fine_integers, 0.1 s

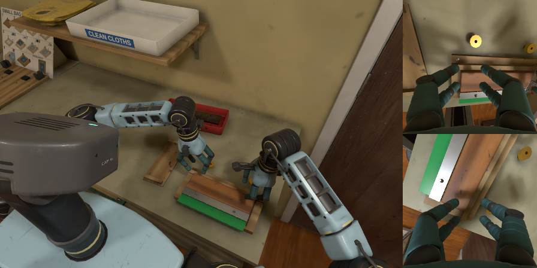R 413 -211 880, 0 19 -98, 91 41 8, 36, tips 19 -26 131, 19 26 131, -19 27 131, -19 -27 131. L 429 -23 879, -1 -18 -98, 4 -98 18, 36, tips 18 26 131, 19 -26 131, -19 -27 131, -19 26 131. Base. Camera -8 -245 1538, 63 29 -72, 40 -91 -2
41252,-21114,87950,-16338,-25499,-2423,3600,1852,-2609,13137,1857,2611,13114,-1857,2659,13127,-1857,-2659,13133,42930,-2273,87864,29605,583,-140,3627,1838,2637,13097,1857,-2610,13129,-1857,-2659,13090,-1857,2639,13115,0,0,0

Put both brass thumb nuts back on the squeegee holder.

44053,-20124,87315,-15001,-27280,-562,3575,1852,-2597,13138,1857,2589,13115,-1857,2662,13126,-1857,-2634,13133,45042,-3814,87336,30018,7912,2,3644,1838,2626,13097,1857,-2616,13129,-1857,-2706,13089,-1857,2665,13108,-3,-5,1
